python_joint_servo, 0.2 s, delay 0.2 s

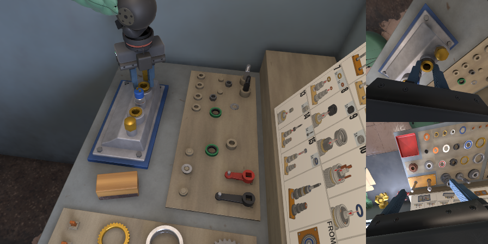R joints 108 43 -88 118 -72 96 -104, 633 -105 400, 0 0 -100, 0 100 0, 110. L joints 7 93 -20 109 88 -76 -47, 582 671 98, -1 0 -100, 91 42 -1, 31. Torso joints 667. Base. Camera 710 112 601, -2 65 -76, 100 6 2
right.servo_j([1.892, 0.743, -1.537, 2.051, -1.248, 1.680, -1.811])
right.gripper.move(0.110)
left.servo_j([0.124, 1.622, -0.356, 1.895, 1.544, -1.334, -0.818])
left.gripper.move(0.031)
torso.move(0.667)
base.move(0.000, 0.000, 0.000)

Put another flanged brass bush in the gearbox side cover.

right.servo_j([1.892, 0.742, -1.538, 2.050, -1.249, 1.680, -1.811])
left.servo_j([0.119, 1.608, -0.355, 1.890, 1.530, -1.334, -0.818])
left.gripper.move(0.000)
